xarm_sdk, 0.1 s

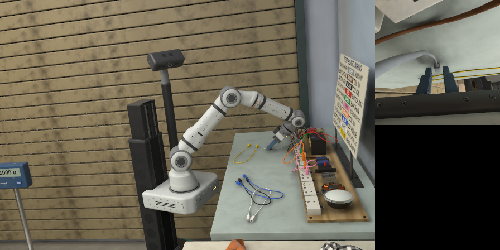R 410 355 843, -71 -1 -71, 1 -100 0, 21. Base. Camera 1146 -1566 1534, -53 81 -25, 85 51 -12
arm.set_servo_cartesian([410.3, 354.9, 842.9, 179.9, 44.9, 0.7])
arm.set_gripper_position(161)
base.move(0.0, 0.0, 0.0)

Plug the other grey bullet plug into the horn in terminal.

arm.set_servo_cartesian([408.2, 355.3, 836.6, 180.0, 45.1, 0.6])
base.move(0.1, 0.0, 0.0)
